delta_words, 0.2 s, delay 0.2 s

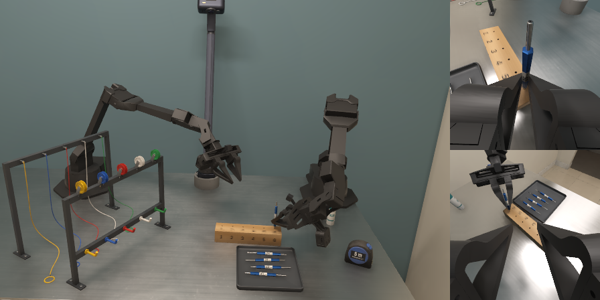R 42 498 1095, 49 65 -57, -74 -3 -67, 33. L 170 604 1031, -66 61 44, 55 1 83, 6. Camera 671, 1 34 94, 100 -3 0

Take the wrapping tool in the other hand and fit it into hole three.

R right 1 near 3 tipaway 0 L left 14 up 34 cw 2 close 6
